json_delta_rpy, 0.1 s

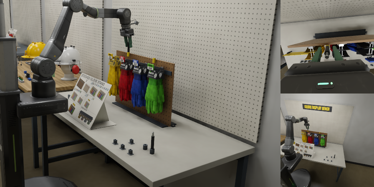R 684 2 465, 21 0 -98, 0 -100 0, 38. Base. Camera -588 -1922 718, 57 78 -25, 82 -58 4

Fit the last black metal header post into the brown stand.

{"arm": {"position": {"x": -6.1, "y": -0.4, "z": 0.0}}}
